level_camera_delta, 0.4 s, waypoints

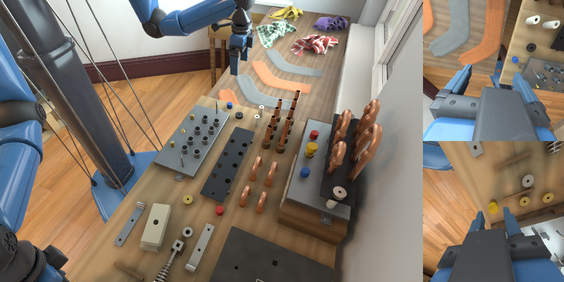R -320 552 100, 0 100 1, 82 0 -57, 44. L 86 486 796, 0 100 0, -42 0 -91, 94. Base. Camera 628, -3 75 66, 100 3 0

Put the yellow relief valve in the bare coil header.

R499506500500499500500 L500500500 B500500500
